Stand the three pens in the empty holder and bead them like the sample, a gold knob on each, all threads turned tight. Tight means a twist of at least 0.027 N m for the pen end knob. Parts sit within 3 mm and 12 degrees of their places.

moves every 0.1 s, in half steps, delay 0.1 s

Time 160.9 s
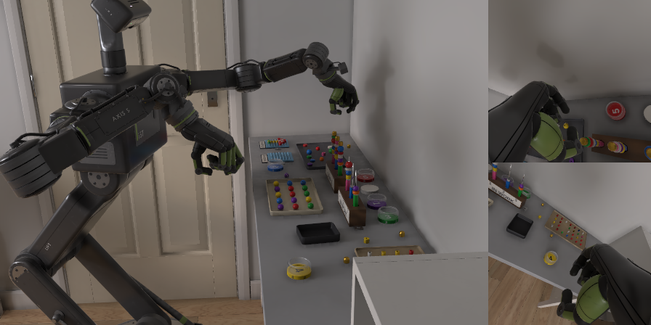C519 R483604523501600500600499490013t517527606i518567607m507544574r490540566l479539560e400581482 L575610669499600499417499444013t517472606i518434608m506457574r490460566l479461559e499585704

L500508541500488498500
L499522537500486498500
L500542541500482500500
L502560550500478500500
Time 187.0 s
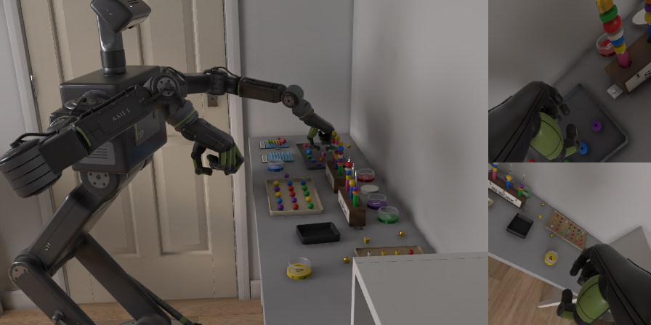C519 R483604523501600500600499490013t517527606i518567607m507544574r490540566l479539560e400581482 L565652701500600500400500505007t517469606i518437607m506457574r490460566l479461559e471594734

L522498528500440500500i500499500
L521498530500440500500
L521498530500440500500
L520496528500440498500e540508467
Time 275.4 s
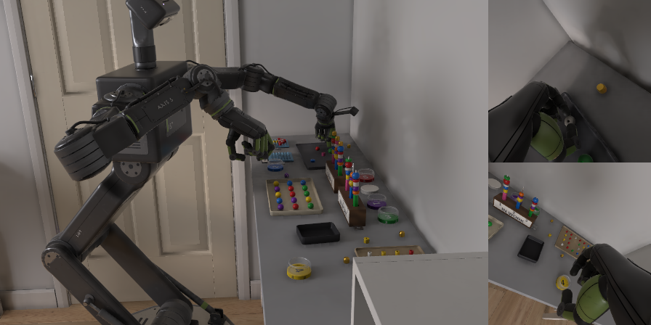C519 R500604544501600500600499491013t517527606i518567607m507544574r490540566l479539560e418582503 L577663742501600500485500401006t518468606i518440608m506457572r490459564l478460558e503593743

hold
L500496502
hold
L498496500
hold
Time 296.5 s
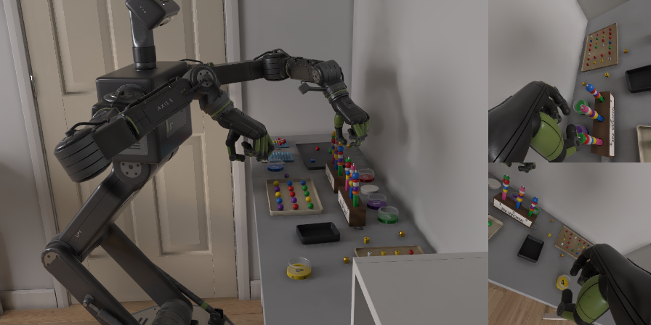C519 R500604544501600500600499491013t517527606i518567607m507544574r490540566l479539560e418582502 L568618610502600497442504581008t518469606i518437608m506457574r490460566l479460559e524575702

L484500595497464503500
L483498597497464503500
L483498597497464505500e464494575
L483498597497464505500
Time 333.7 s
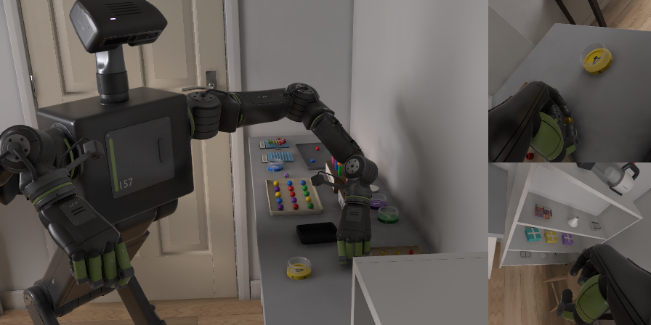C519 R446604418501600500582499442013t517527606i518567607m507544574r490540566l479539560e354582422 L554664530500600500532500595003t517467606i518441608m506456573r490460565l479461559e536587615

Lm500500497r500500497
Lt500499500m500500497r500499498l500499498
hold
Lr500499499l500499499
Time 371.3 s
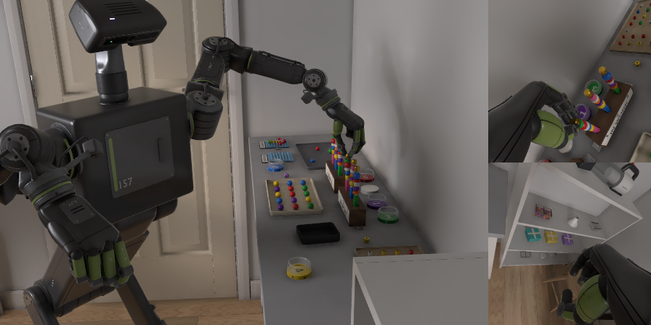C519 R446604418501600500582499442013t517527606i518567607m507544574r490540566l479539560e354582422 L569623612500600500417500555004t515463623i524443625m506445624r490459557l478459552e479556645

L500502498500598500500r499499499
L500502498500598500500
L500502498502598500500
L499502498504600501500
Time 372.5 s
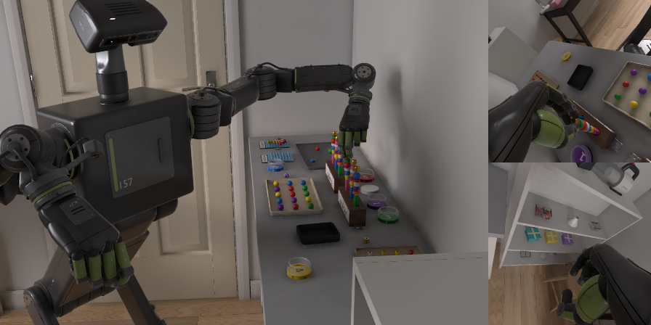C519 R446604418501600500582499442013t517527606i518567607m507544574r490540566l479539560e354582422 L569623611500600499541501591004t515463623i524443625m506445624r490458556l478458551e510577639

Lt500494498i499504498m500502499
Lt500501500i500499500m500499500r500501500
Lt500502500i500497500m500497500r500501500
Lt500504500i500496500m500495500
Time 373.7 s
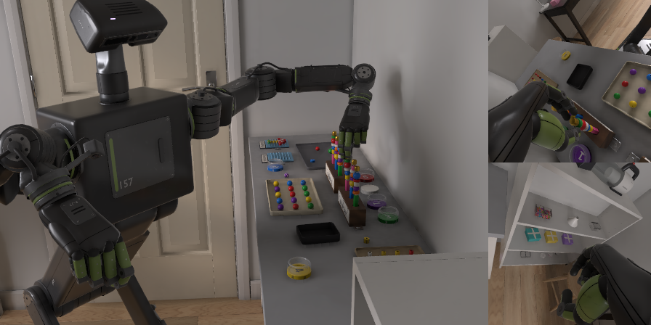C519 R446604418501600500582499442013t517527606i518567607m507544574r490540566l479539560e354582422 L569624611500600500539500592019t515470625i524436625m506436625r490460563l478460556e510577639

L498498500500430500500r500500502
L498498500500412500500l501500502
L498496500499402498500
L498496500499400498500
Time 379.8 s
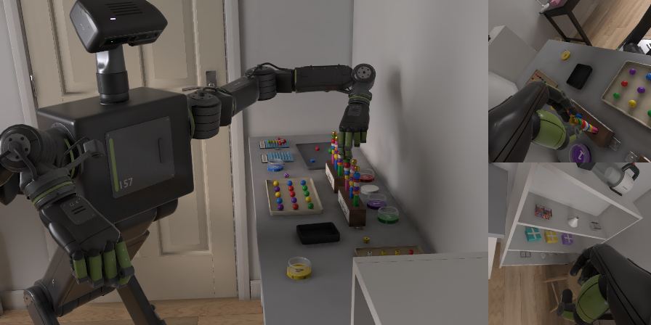C519 R446604418501600500582499442013t517527606i518567607m507544574r490540566l479539560e354582422 L569624612500600500541500591017t518468624i524435626m506438625r490458558l478459552e510577639

Lr500501504l500501504
Ll500500503
L500498498500496500500t499500500r500500502l500500502
L499498498500478500500r500501503
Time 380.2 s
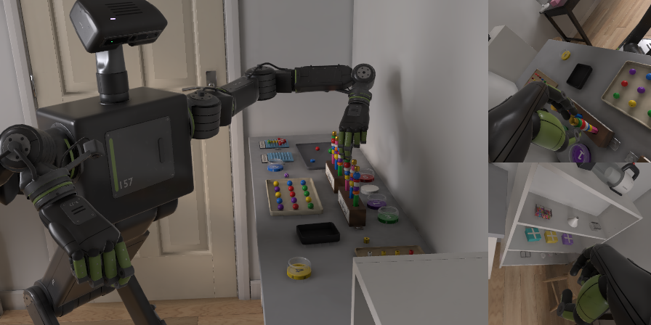C519 R446604418501600500582499442013t517527606i518567607m507544574r490540566l479539560e354582422 L569624612500600500540500591020t516470624i524436626m506436625r490459562l478460557e510577639

L496496499502454500500r500500502
L496496499500432500500r500500502l501500501
L496496499500420498500
L496496499500416498500
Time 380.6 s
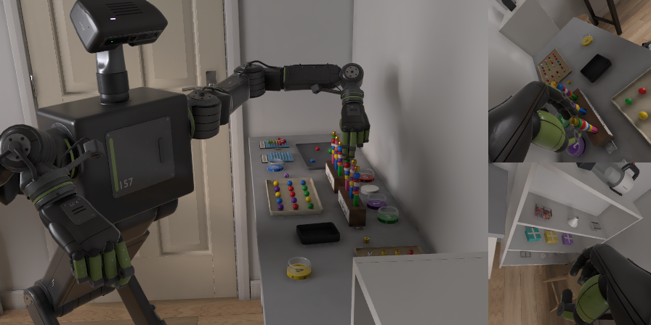C519 R446604418501600500582499442013t517527606i518567607m507544574r490540566l479539560e354582422 L569624612500600501502499600020t515470624i524436626m506436625r490460565l478460559e502576643

L496496499498416500500t500495500i500507500m500505500
L497496497498428500500
L499496498500444498500t500495500i500507499m500505500
L500496498500468498500t500495500i500508499m500506500
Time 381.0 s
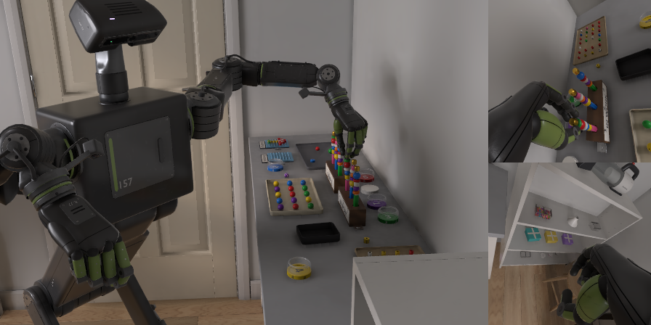C519 R446604418501600500582499442013t517527606i518567607m507544574r490540566l479539560e354582422 L568624612500600500447499585011t515466624i524442626m506439626r490460566l479460559e486571647

L500498498t500496500m500500499
L500500498500498500500t500499500i499501500m500502499
L500500498500502500500t501492497i499502498m499505497r500500499
L500500498500518500500t501488495i498504497m499508497r500500497l500500497
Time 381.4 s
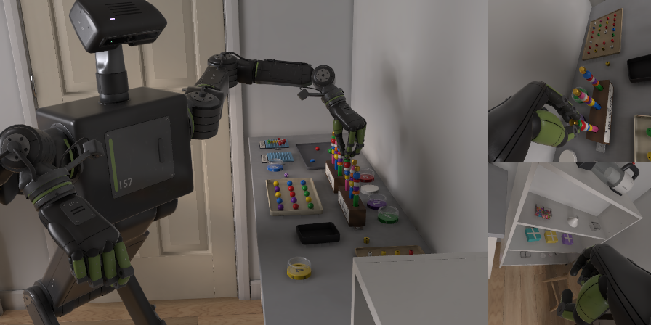C519 R446604418501600500582499442013t517527606i518567607m507544574r490540566l479539560e354582422 L568623612500600501439500579007t515465625i524445626m507440626r490460566l479460559e483569647

L500500498500536502500i499505498
L502498499500552502500i499505498r500500497l501500497
L503500497500562500500t500490497r500500497l501499498
L503500497500566500500t499489497i498506498m500507497l501499498
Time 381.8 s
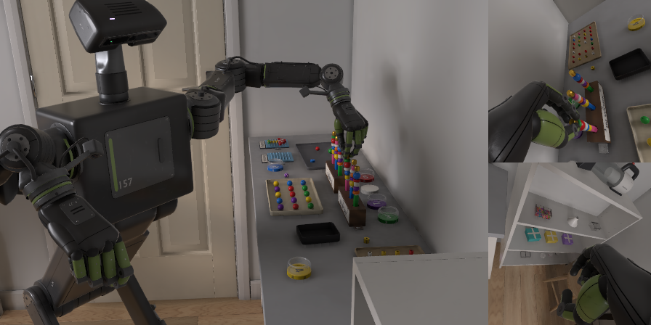C519 R446604418501600500582499442013t517527606i518567607m507544574r490540566l479539560e354582422 L568623612500600500465500594004t517462623i524446625m506442625r490460562l479460556e488573647

L501500496502566500500t499488496m500507497r500500497l500500498
L501500496502566500500t498487495i498507497m500508497l500500498
L500500498502564500500t497486495i498509497r500499497l500500498
L500502498502556500500l500499498
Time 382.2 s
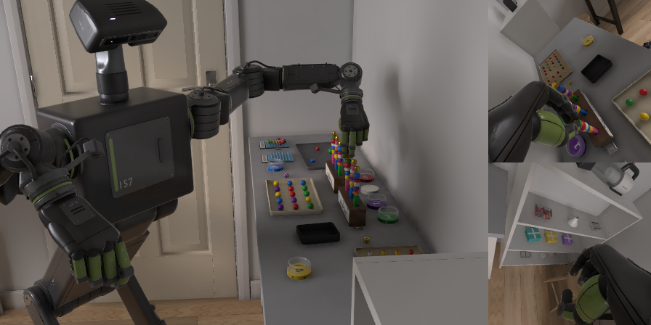C519 R446604418501600500582499442013t517527606i518567607m507544574r490540566l479539560e354582422 L569623611500600500515500599002t518461623i523446625m506443625r490460559l479460553e501576643

L500502498501544502500t495487495r500499498
L498502500501526502500r500499498l500499499
hold
Lt493487495r499499499
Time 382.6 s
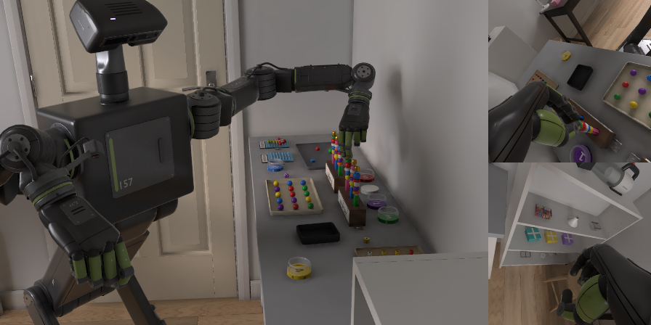C519 R446604418501600500582499442013t517527606i518567607m507544574r490540566l479539560e354582422 L569623611500600500541500591000t519461624i523447625m505444625r490459556l478459551e509577639

hold
Lt494490496i499504498m500505497r500499500
Lt498497499i500501499m500502499
Lt500501500i500499500m500499500r501500500
Lt500503500i500497500m500497500r500501500
Lt500503500i500497500
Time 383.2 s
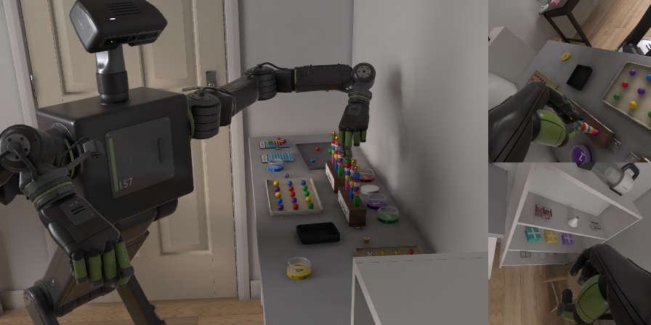C519 R446604418501600500582499442013t517527606i518567607m507544574r490540566l479539560e354582422 L569623611500600500541500591003t520462624i523447625m505443625r490458556l478458551e510577639

Lm500498500
Lt499506500i500492500m500494500r500500501l500500501
Lt498507500i500491500m501494500r500500503l501502503
Lt497506500m501496500r500501504l501502503
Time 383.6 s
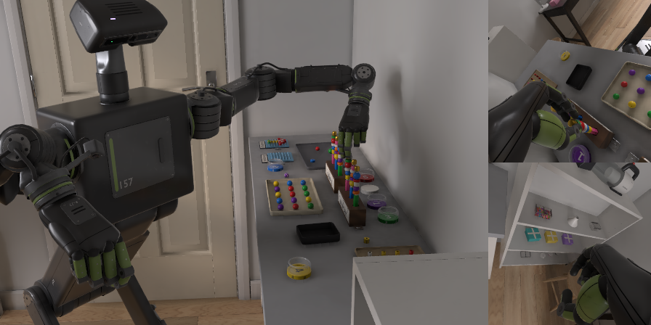C519 R446604418501600500582499442013t517527606i518567607m507544574r490540566l479539560e354582422 L569624611500600500541500591013t519467624i523441625m505437625r490459557l478458552e510577639

Lt497503501i500496501r500501507l501503504
Lr500501505l500501505
Lr500500504
Lt499500500l500499503
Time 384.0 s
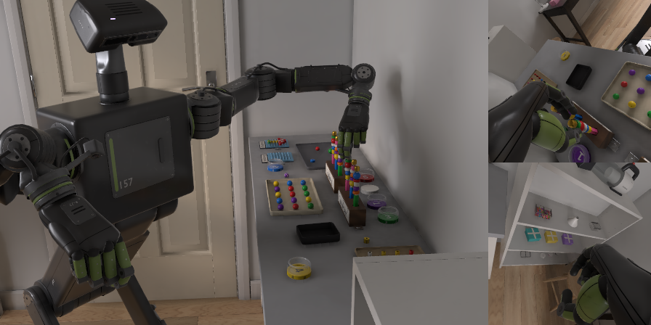C519 R446604418501600500582499442013t517527606i518567607m507544574r490540566l479539560e354582422 L569624611500600501541500591022t516472625i523435626m506435625r490460564l479461558e510577639

Lr500500502
hold
L500494498
L500480498
L499464498
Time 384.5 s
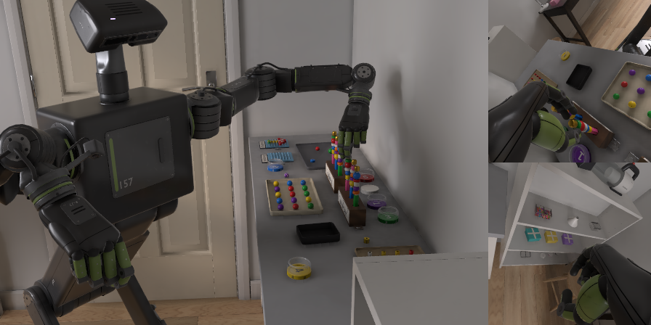C519 R446604418501600500582499442013t517527606i518567607m507544574r490540566l479539560e354582422 L569623611500600501541500591022t515472625i523435626m506435625r490460566l479461560e510577639

L499450496500498500500
L499444496498494500500
L500460494500488500500
L500480492500482500500
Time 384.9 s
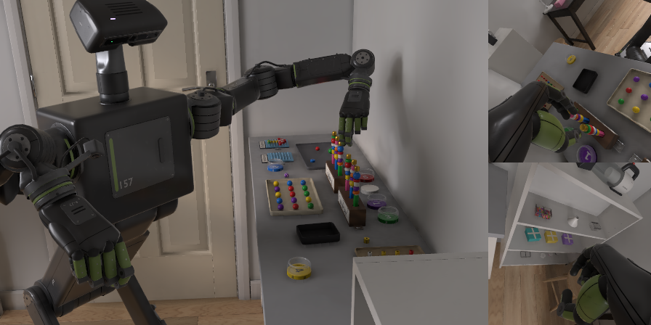C519 R446604418501600500582499442013t517527606i518567607m507544574r490540566l479539560e354582422 L569613611500600500538500593022t515472625i523435626m506435625r490460566l479461560e510577639

L501492488500470500500
L500498485500458500500
L498500483500448500500
L499500481500440498500
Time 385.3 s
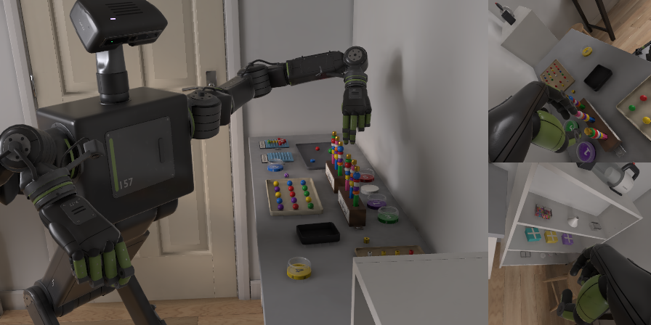C519 R446604418501600500582499442013t517527606i518567607m507544574r490540566l479539560e354582422 L569612609500600501513500599022t515472625i523435626m506435625r490460566l479461560e505576641

L499500479500438498500
L499502479498440500500
L499502479498440500500
L501500480500438500500
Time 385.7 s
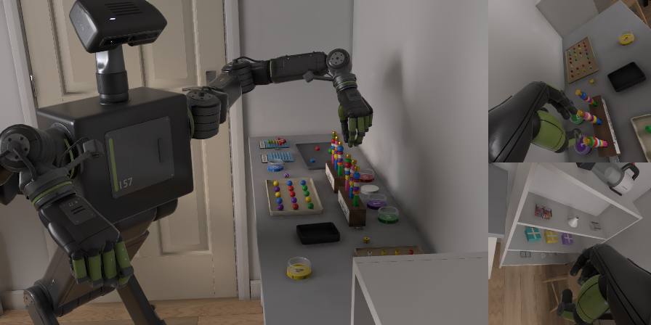C519 R446604418501600500582499442013t517527606i518567607m507544574r490540566l479539560e354582422 L569612604500600500466500594022t515472625i523435626m506435625r490460566l479461560e494574645

L502500478500440500500
L500500477500440498500
L500500477500438498500
L500500477498438500500
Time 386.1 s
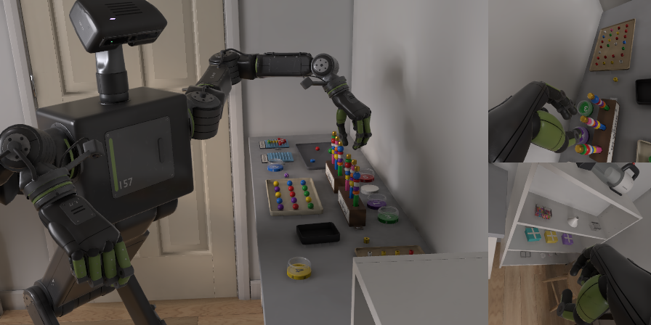C519 R446604418501600500582499442013t517527606i518567607m507544574r490540566l479539560e354582422 L569613600500600501428499569022t515472625i523435626m506435625r490460566l479461560e485567646

L502500478498438500500
L502500478498440500500
L502502478500440500500e512446478
L502504478500438500500e523462481
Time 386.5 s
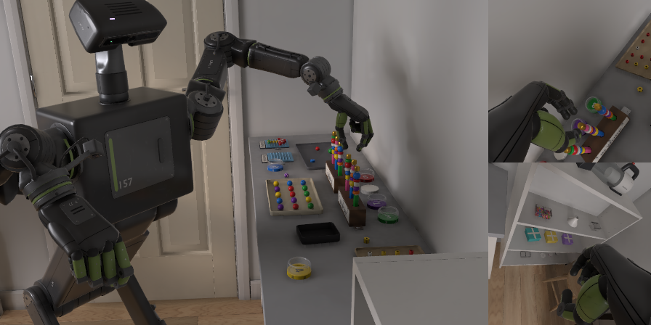C519 R446604418501600500582499442013t517527606i518567607m507544574r490540566l479539560e354582422 L569613596500600501404500529022t515472625i523435626m506435625r490460566l479461560e482553643

L502504478498438500500
L501502480498438500500
L501502480500438500500
L502502478500438500500
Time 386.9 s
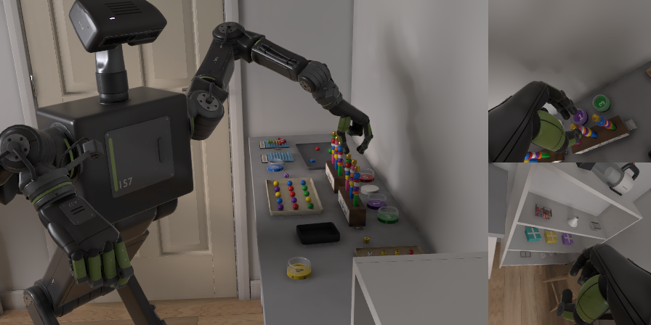C519 R446604418501600500582499442013t517527606i518567607m507544574r490540566l479539560e354582422 L569614591500600501401500483022t515472625i523435626m506435625r490460566l479461560e489546639

L502502478500438500500
L501504480500438500500
L501504480500438500500
L501502480500440500500
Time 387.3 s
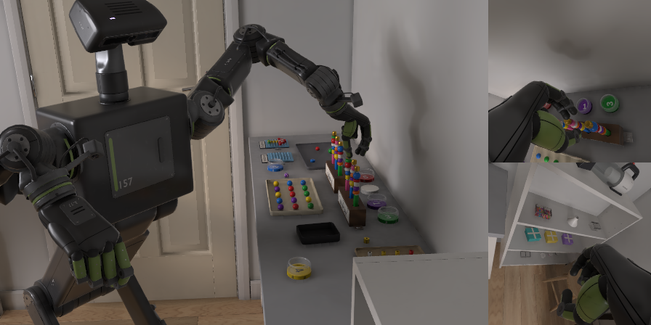C519 R446604418501600500582499442013t517527606i518567607m507544574r490540566l479539560e354582422 L569615587500600501420501440022t515472625i523435626m506435625r490460566l479461560e504548634

L500502484500450502500
L501502488500464500500e544526480
L500500494500480500500e522508487
hold
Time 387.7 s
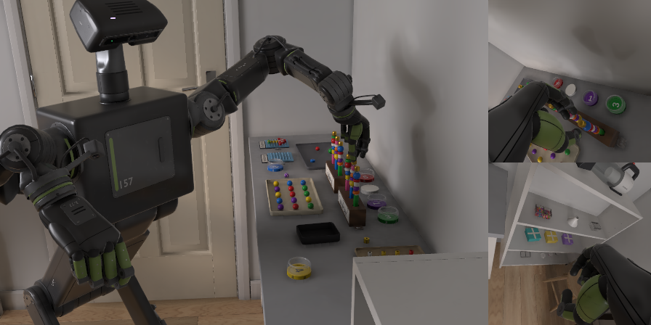C519 R446604418501600500582499442013t517527606i518567607m507544574r490540566l479539560e354582422 L570615583500600501444501417022t515472625i523435626m506435625r490460566l479461560e518555628

hold
hold
L501510502
L505520503
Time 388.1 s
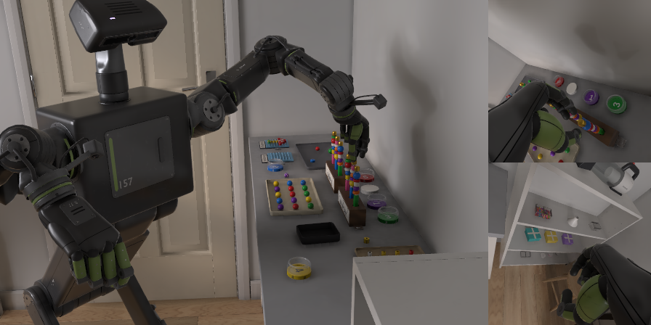C519 R446604418501600500582499442013t517527606i518567607m507544574r490540566l479539560e354582422 L569616584500600500445500416022t515472625i523435626m506435625r490460566l479461560e518555628

L505526503
L503528503t500495500i500506500m500504500
L502526500
L500518500t500495500i500506500m500504500
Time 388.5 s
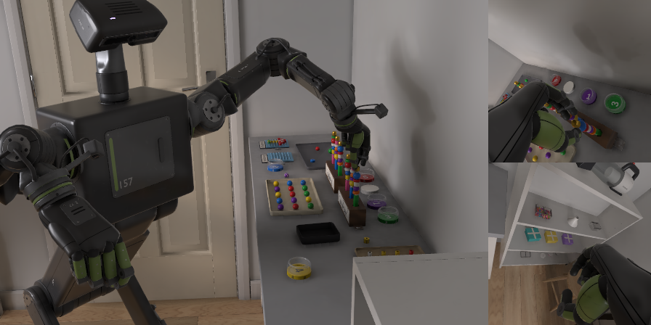C519 R446604418501600500582499442013t517527606i518567607m507544574r490540566l479539560e354582422 L571622584500600500445500416018t515469625i523438626m506437625r490460566l479461560e519557628

L498508500t500495500i500506500m500505500
Lt500495500i500506500
L500498500t500495500i500506500m500505500
L500498500500504500500t500496499i500503499m500501500
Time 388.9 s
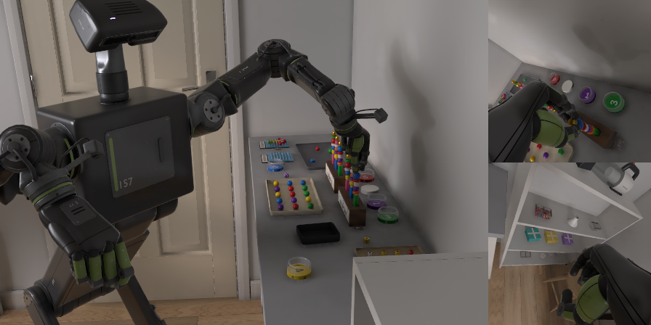C519 R446604418501600500582499442013t517527606i518567607m507544574r490540566l479539560e354582422 L571624584500600500445500416008t515465625i524444626m506441626r490460566l479461560e520558627

L500500500500526500500t501490496i499504498m500504498r500500498l500500499
L500500500500552500500t501483493i498506496m500507496r500500497l500500497
L498498500500576500500t501482493i498508497m500508496l501500497
L498496500500590500500r500500497
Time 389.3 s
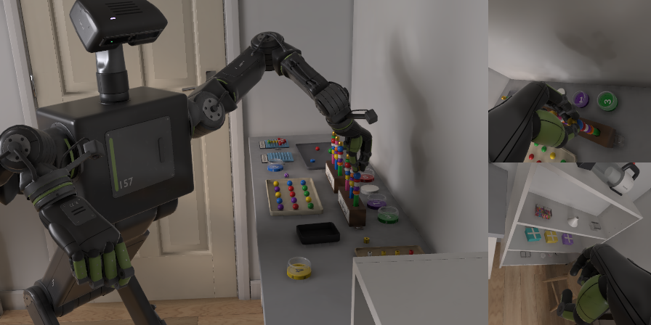C519 R446604418501600500582499442013t517527606i518567607m507544574r490540566l479539560e354582422 L571624584500600501424500435005t516463624i524445625m506442625r490460564l478461558e515553629

L498496500500594500500m499509496r500500497l501499498
L498496500498592500500t501484494l500500498
L498496500498580500500r500500497l500500498
L500496500500566500500l500500498e469466492
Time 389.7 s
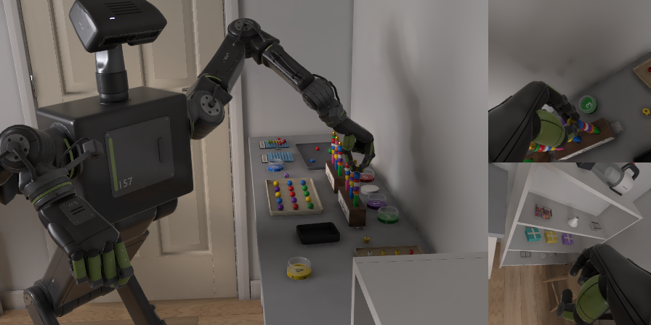C519 R446604418501600500582499442013t517527606i518567607m507544574r490540566l479539560e354582422 L570624584500600501400500498004t516463624i524446625m506442625r491460561l479460555e499544634

L502498500500558500500r500500497l500499498
L502498499500554500500
L504496501500552498500r499499498l500499498e486544531
L501498502500552498500e487584550
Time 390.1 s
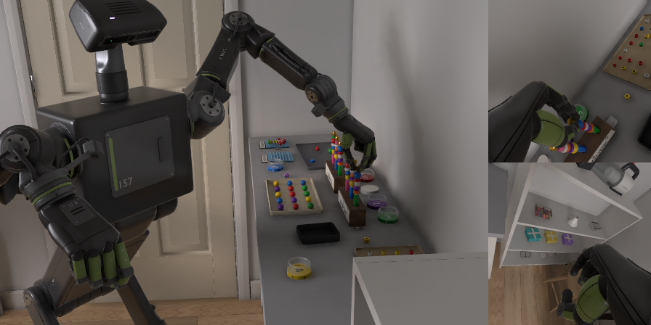C519 R446604418501600500582499442013t517527606i518567607m507544574r490540566l479539560e354582422 L570624584499600501409499541004t516463624i524446625m506442625r491460558l479459553e494539633

L500500500500554500500
L500500500500562502500t500484494r500498499l500499499
L500500498500572500500
L501500496502582500500
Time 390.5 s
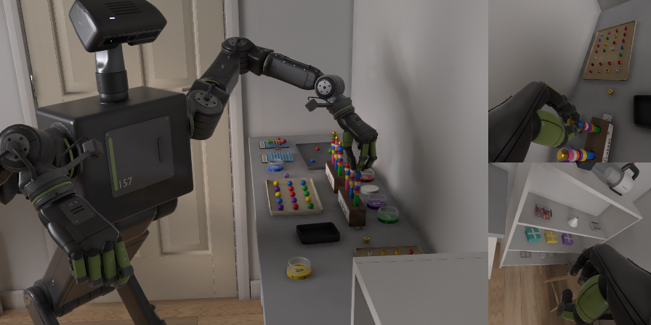C519 R446604418501600500582499442013t517527606i518567607m507544574r490540566l479539560e354582422 L570624584500600500436500576004t516463624i524446625m506442625r490458556l478458551e494557642

L500500498502590500500
L500500498502596500500
L499500498502596500500
L499500498500590500500
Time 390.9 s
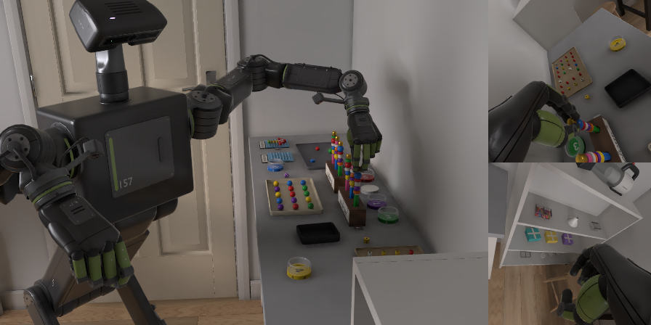C519 R446604418501600500582499442013t517527606i518567607m507544574r490540566l479539560e354582422 L570624584500600500499500600004t516463624i524446625m506442625r490458556l478458551e505571641

L499500498500576500500
L499500498502554500500
L498500500502526500500
hold
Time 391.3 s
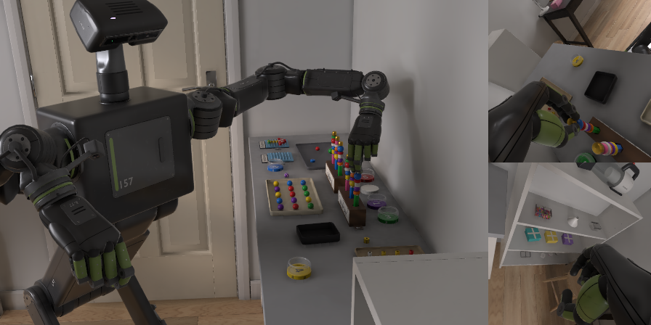C519 R446604418501600500582499442013t517527606i518567607m507544574r490540566l479539560e354582422 L570624583500600500547500588004t516463624i524446625m506442625r490458556l478458551e517576634

hold
hold
hold
Lt499488496i499506498m500507497
Lt500495499i499502499m500503499
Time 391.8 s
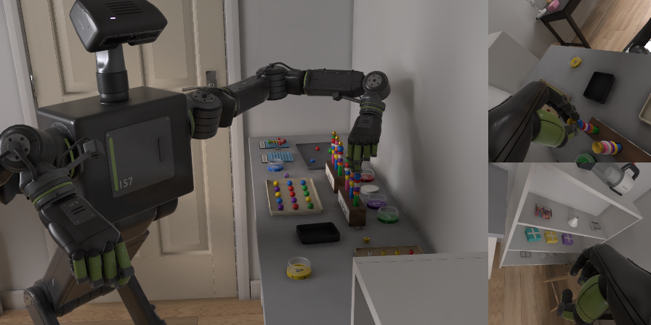C519 R446604418501600500582499442013t517527606i518567607m507544574r490540566l479539560e354582422 L570624584500600500548500588004t516463624i524446625m506442625r490458556l478458551e518576633

Lt500501500i500499500m500499500
Lt500503500i500497500m500497500
L500498500t500504500i500495500m500495500
Lt500506500i500491500m500493500r500502503l500500502
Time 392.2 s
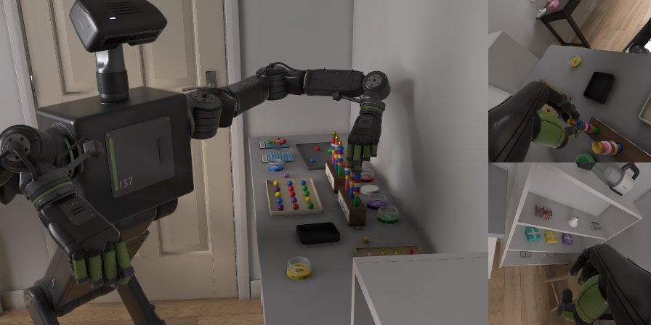C519 R446604418501600500582499442013t517527606i518567607m507544574r490540566l479539560e354582422 L570624584500600500547500588009t516466624i524444625m506440625r490458556l478458551e518576633

Lt500504500m500496500r500502506l501502505
Li500496500m500499500r500502506l501503505
Lr500500503l501502505
Lr500500502l500500503
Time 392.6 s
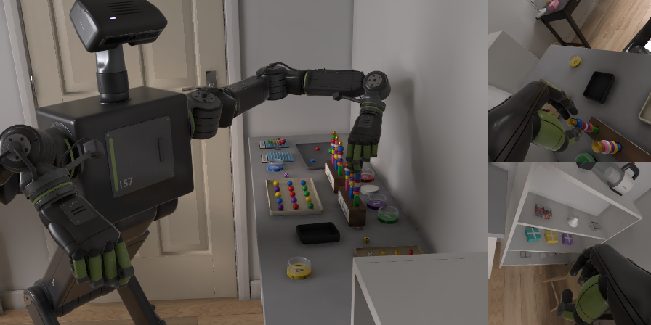C519 R446604418501600500582499442013t517527606i518567607m507544574r490540566l479539560e354582422 L570624584500600500547500588020t515470624i524436625m506435625r490460562l479460556e518576633

L499498498500498500500r500500502l500500502
L499496498500478500500r500500502l500500502
L498496500502452500500r500500502
L498496501500428498500r500500502
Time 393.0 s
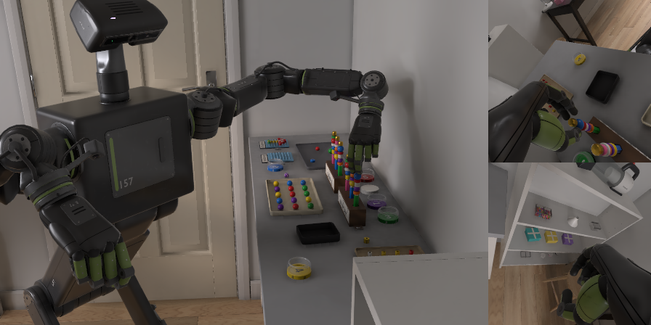C519 R446604418501600500582499442013t517527606i518567607m507544574r490540566l479539560e354582422 L570624584500600501536500593020t516470624i524436625m506436625r490460564l479461559e516575634

L500496500500412498500
L498496500500404500500
L498496500499406498500
L500496498499412498500
